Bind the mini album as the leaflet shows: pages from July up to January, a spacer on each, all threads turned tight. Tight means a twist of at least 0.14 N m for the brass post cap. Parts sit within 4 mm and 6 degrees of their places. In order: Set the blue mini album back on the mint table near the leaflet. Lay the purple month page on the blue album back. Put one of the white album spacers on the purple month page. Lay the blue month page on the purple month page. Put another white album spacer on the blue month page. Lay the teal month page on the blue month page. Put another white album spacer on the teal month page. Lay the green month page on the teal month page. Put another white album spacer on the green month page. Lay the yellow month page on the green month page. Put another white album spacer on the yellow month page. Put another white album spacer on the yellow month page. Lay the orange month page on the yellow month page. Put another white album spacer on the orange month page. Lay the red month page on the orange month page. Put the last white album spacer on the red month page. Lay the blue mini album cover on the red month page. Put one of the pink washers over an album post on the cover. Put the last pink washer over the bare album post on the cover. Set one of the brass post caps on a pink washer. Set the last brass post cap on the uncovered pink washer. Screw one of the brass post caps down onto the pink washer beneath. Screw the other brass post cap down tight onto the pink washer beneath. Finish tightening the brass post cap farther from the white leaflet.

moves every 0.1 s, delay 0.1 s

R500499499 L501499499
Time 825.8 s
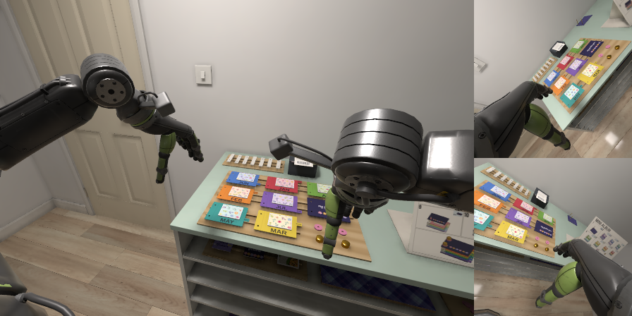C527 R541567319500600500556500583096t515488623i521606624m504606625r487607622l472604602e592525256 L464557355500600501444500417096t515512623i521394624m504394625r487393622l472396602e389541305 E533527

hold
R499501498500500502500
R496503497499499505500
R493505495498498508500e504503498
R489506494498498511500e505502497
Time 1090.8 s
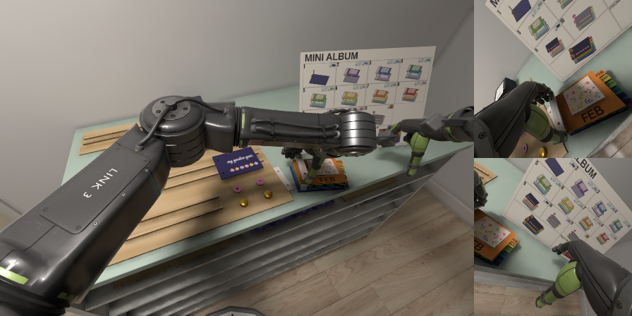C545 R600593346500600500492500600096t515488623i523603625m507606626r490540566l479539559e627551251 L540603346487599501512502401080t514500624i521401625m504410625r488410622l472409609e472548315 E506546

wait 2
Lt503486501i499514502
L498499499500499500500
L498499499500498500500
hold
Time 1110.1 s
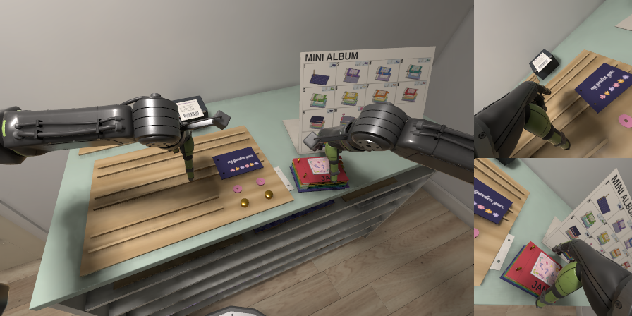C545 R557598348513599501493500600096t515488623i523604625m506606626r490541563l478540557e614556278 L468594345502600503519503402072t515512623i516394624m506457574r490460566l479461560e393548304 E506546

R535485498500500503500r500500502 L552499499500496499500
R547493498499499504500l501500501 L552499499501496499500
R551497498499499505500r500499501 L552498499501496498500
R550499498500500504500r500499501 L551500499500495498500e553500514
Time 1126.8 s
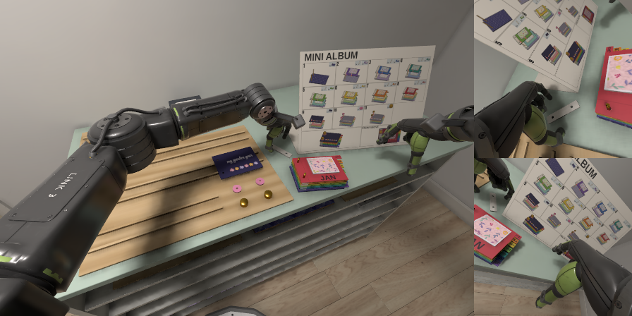C545 R600592346500600500492500600096t515488623i523604625m506606626r490540566l478539559e627552251 L529610377501600501435502424043t515493619i515413620m506456574r490460566l479461559e445559320 E506546

L499499499500501500500t501492493i501512488
L500499498t501488487i501512487
L501500497500502500500t501489488i501510489
L501501497500502500500t501491494i501507497
L501501498500502500500
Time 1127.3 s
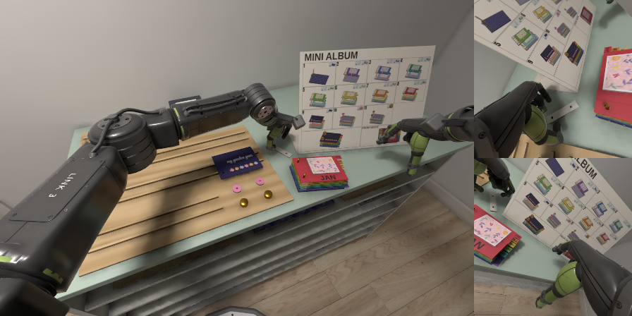C545 R600592346500600500492500600096t515488623i523604625m506606626r490540566l478539559e627552251 L529610377501600501434502425026t516482608i516426608m506456574r490460566l479461559e445559320 E506546

L501502498501502500500t501497500
L500503498
L499503499t500499500
L499503500t500497500
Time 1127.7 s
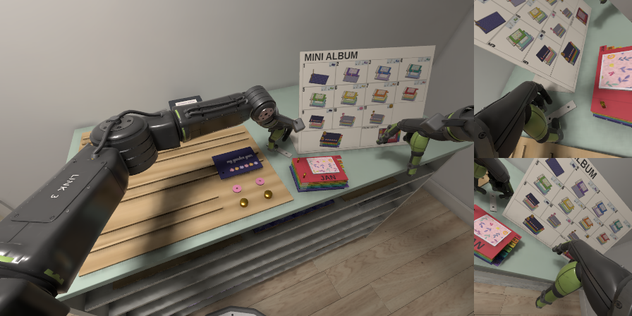C545 R600592346500600500492500600096t515488623i523604625m506606626r490540566l478539559e627552251 L530612376501600502432502427019t517478607i517431608m506456574r490460566l479461559e446560320 E506546

L499503499t500500499i501503499
L499503499t500497498i501505498m500500498r500500498l500500498
L499503499t500500499i500501499m500501500r500501500l501500500
L499504499t500499500i499498500m500500501r500500501l500500501
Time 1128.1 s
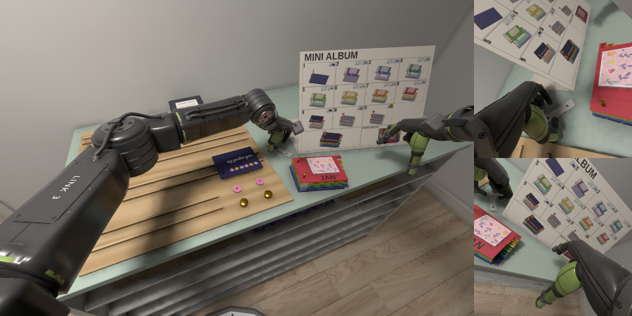C545 R600592346500600500492500600096t515488623i523604625m506606626r490540566l478539559e627552251 L530614377501600502432502427016t517476606i518433607m506456574r490460566l479461559e446561320 E506546

L499504499i499497501m500500501r500500501
L499504499
L499504499
L499503499
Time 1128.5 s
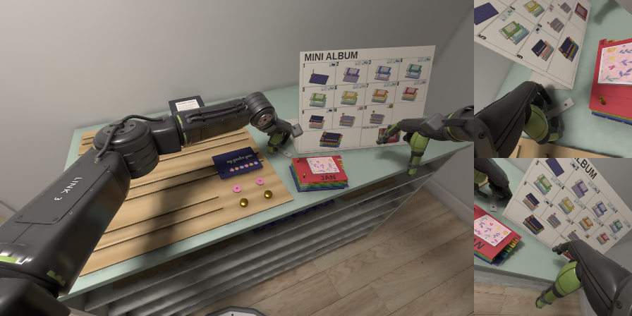C545 R600592346500600500492500600096t515488623i523604625m506606626r490540566l478539559e627552251 L530616377501600502432502427016t517475606i517431607m506457574r490460566l478461560e446563320 E506546

L499502499
L499502499
L499502499
L499502499
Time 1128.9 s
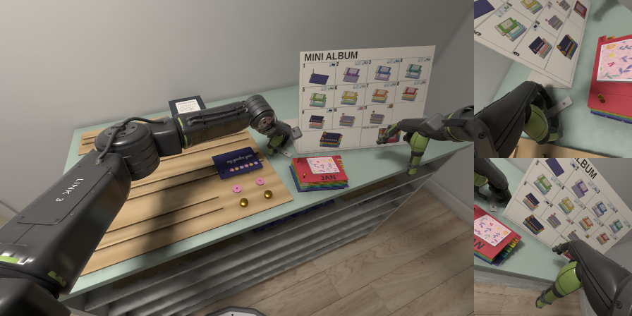C545 R600592346500600500492500600096t515488623i523604625m506606626r490540566l478539559e627552251 L530618377501600502432502427016t517475606i517431608m506457574r490460566l478461560e446564319 E506546

L499501499
L499501499e502498500
hold
L499499499t501500501
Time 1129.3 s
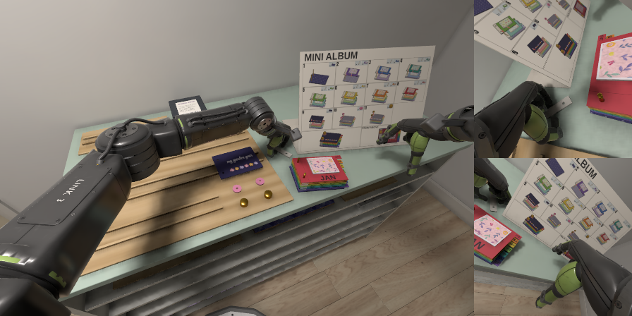C545 R600593346500600500492500600096t515488623i523604625m506606626r490540566l478539559e627552251 L530618377501600502432502427016t517475606i517431607m506457574r490460566l478461560e446564320 E506546

hold
hold
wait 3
Lt501495500i501505500
hold
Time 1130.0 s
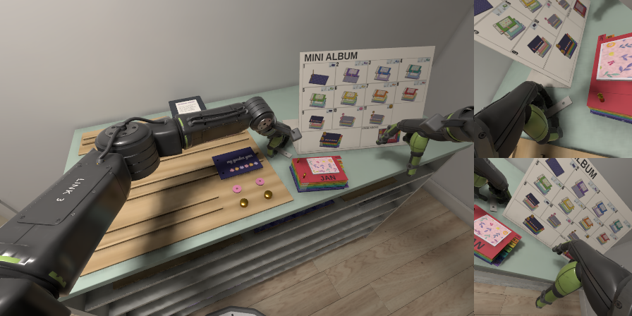C545 R600593346500600500492500600096t515488623i523604625m506606626r490540566l478539559e627552251 L530618377501600502432502427016t517475606i517431608m506457574r490460566l478461560e446563319 E506546

hold
Li500505500
Li500505500
Lt500498500
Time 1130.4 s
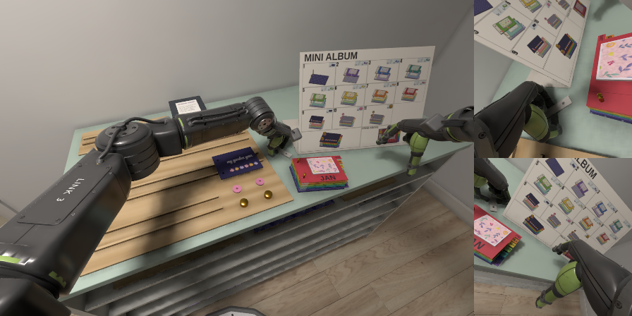C545 R600593346500600500492500600096t515488623i523604625m506606626r490540566l478539559e627552251 L530618377501600502432502427008t518470606i518437608m506457574r490460566l478461560e446563320 E506546

Lt500497500i501505500
Lt500499500i500501500
Lt500499499i500502499m500500499r500500499l501500499
Lt500498498i500503498m500500497r500500497l501500497
Lt500496498i501504498
Lt500497499m500500497r500500497
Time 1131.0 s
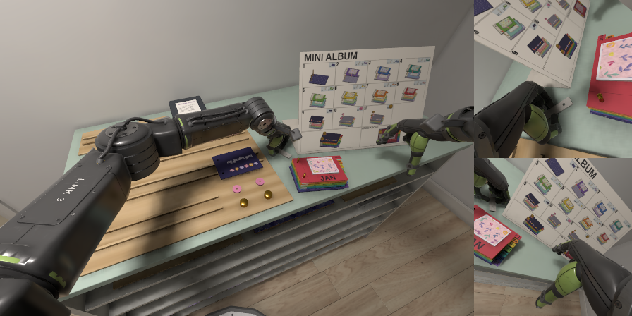C545 R600593346500600500492500600096t515488623i523604625m506606626r490540566l478539559e627552251 L530618377501600502432502427006t518469606i518440608m506457573r490460565l479461559e446563319 E506546

Lm500500497r500500497l500500497
Lm500500497
Lm500500497r500500497
Lm500500497r500499498l500499498
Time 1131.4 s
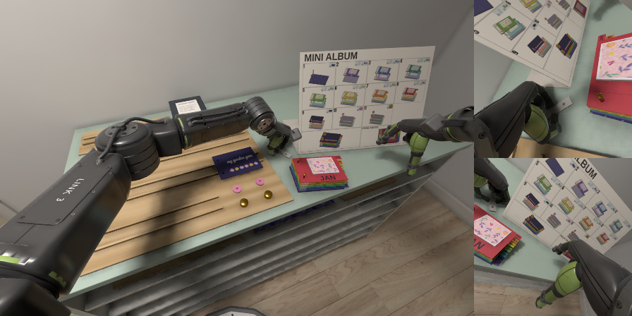C545 R600593346500600500492500600096t515488623i523604625m506606626r490540566l478539559e627552251 L530618377501600502432502427005t518468606i518440608m506457569r490460561l479461555e446563320 E506546

hold
hold
Lm500499499r499499499l500499499
L499498499
L499496499
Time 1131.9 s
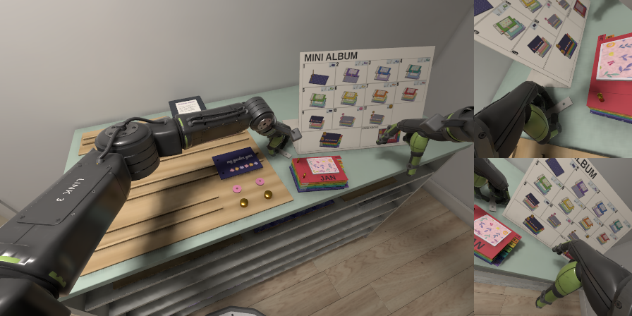C545 R600593346500600500492500600096t515488623i523604625m506606626r490540566l478539559e627552251 L530618377501600502432502427005t518468606i518439608m506456566r490459559l478459553e446563320 E506546

L500493500
L500491499
L499490499
L499490499
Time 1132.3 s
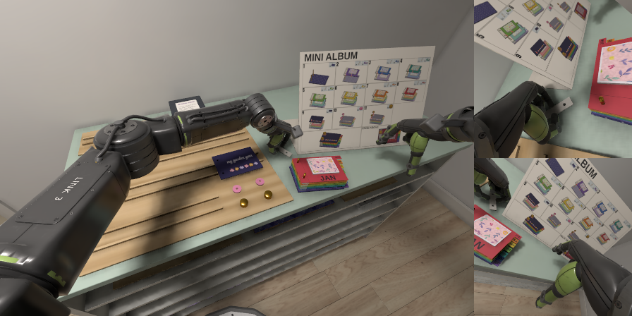C545 R600593346500600500492500600096t515488623i523604625m506606626r490540566l478539559e627552251 L530616377501600502432502427006t518468607i518440608m506456565r490458558l478459553e446562320 E506546

L499491499
L499493499
hold
hold
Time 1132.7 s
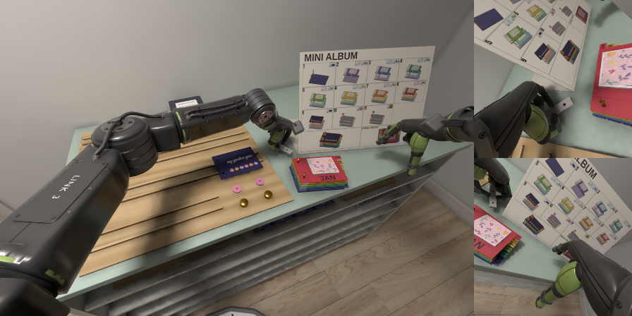C545 R600593346500600500492500600096t515488623i523604625m506606626r490540566l478539559e627552251 L530613377501600502432502427006t518468607i518440608m506456565r490458558l478459553e446561320 E506546

hold
L498492497
L498486495500501500500
L497482494500504500500
L497481493500509500500
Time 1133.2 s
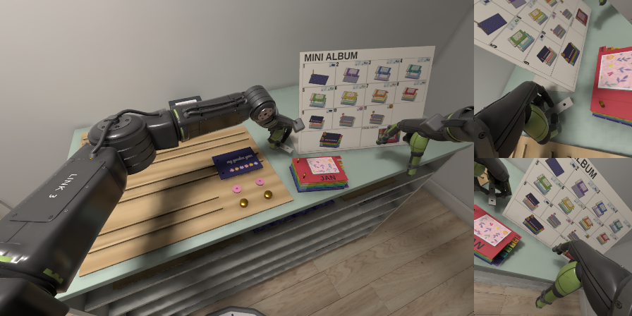C545 R600593346500600500492500600096t515488623i523604625m506606626r490540566l478539559e627552251 L530610376501600502432502427006t518468607i518440608m506456565r490458558l478459553e445560320 E506546

L498480491500513500500
L499481488500516499500
L501484485500517499500
L503488482500518500500
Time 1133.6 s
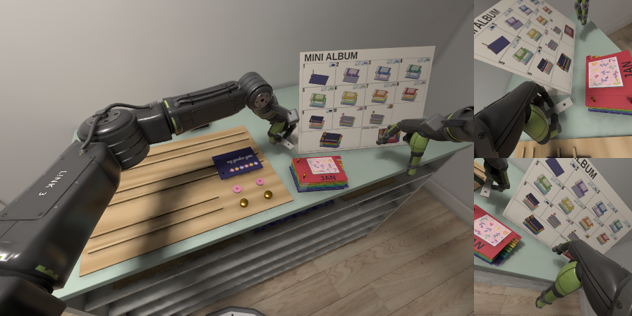C545 R600593346500600500492500600096t515488623i523604625m506606626r490540566l478539559e627552251 L529602372501600501420502441006t518468607i518440608m506456565r490458558l478459553e442557320 E506546

L505493480500518500500
L506497479500518500500
L506499479500517499500
L506499480500516499500
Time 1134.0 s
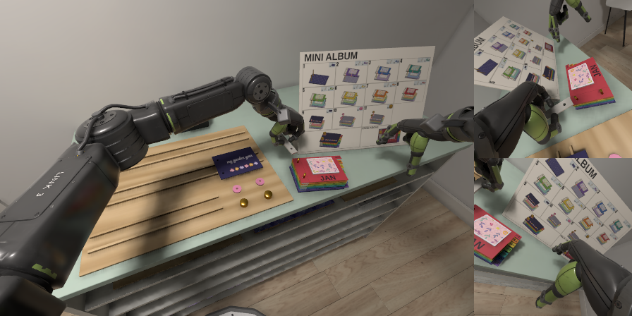C545 R600593346500600500492500600096t515488623i523604625m506606626r490540566l478539559e627552251 L532600364501600501406502465006t518468607i518440608m506456565r490458558l478459553e441558320 E506546

L505499482500515500500
L505499484500513500500
L503500488500510500500
L501499492500507500500
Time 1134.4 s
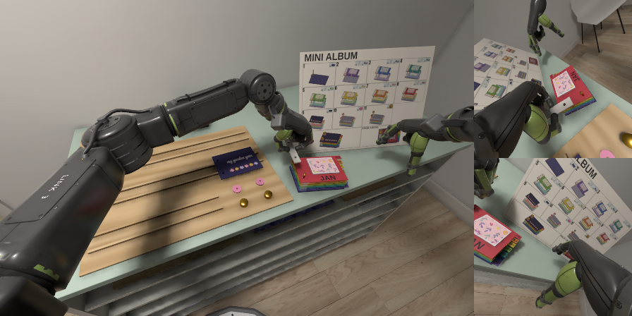C545 R600593346500600500492500600096t515488623i523604625m506606626r490540566l478539559e627552251 L535600356502600501401502487006t518468607i518440608m506456565r490458558l478459553e443560320 E506546

L500498495
hold
hold
hold
